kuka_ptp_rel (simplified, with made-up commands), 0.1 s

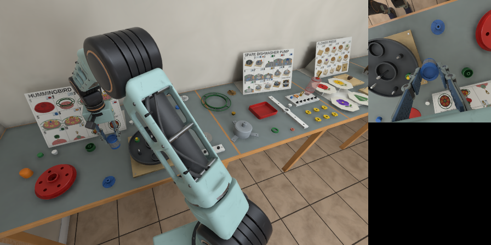R joints -28 41 2 82 -1 56 29, 531 279 169, 0 1 -100, -2 100 1, 42. Torso joints 439. Base. Camera -3 110 727, 67 -22 -71, -31 -95 0

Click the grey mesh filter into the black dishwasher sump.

PTP_REL {A1 1.56, A2 -3.00, A3 -0.07, A4 4.66, A5 0.11, A6 -1.68, A7 -1.61}
GRIP(32.9)
